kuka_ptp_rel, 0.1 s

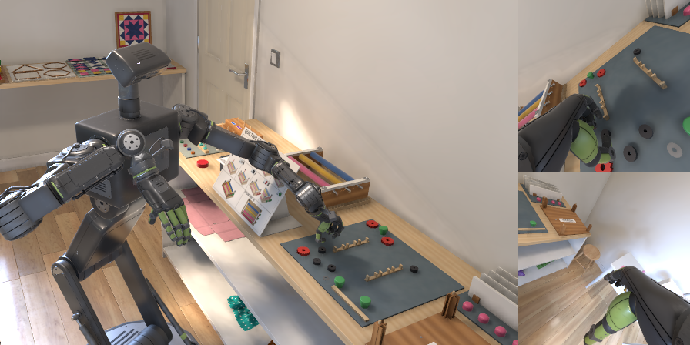R joints 96 69 -62 129 -101 98 -120, 402 -270 1172, 0 0 -100, 100 -8 0, 96, tips 15 -12 123, 21 106 124, 4 106 125, -13 107 122, -28 104 102. L joints 60 36 -65 75 29 -96 98, 586 331 884, -1 0 -100, -41 -91 1, 18, tips 17 -24 106, 17 -70 108, 6 -43 74, -10 -40 66, -21 -40 59. Torso joints 460. Base. Camera 1108 -1086 1857, -45 78 -44, 85 52 6

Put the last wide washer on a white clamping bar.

R: PTP_REL {A1 -0.07, A2 0.04, A3 -0.04, A4 0.04, A5 -0.07, A6 -0.08, A7 0.01}
L: PTP_REL {A1 0.35, A2 -2.32, A3 -2.18, A4 -2.32, A5 -0.15, A6 4.33, A7 -2.27}
L: GRIP(18.1)
